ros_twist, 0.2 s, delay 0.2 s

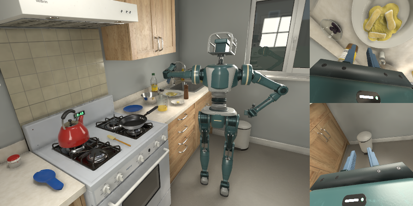R 242 -305 796, 91 -2 -42, -4 -100 -2, 34. L 432 600 1069, -3 33 -94, -85 -51 -15, 33. Base. Camera -1672 11 1574, 88 33 -33, 33 -94 -6

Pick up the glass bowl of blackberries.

right_twist: {linear: {x: 0.000, y: 0.000, z: 0.000}, angular: {x: 0.00, y: 0.00, z: 0.00}}
right_gripper: {position: 0.034}
left_twist: {linear: {x: 0.000, y: 0.000, z: 0.000}, angular: {x: 0.00, y: 0.00, z: 0.00}}
left_gripper: {position: 0.033}
cmd_vel: {linear: {x: 0.114, y: -0.036}, angular: {z: 0.00}}
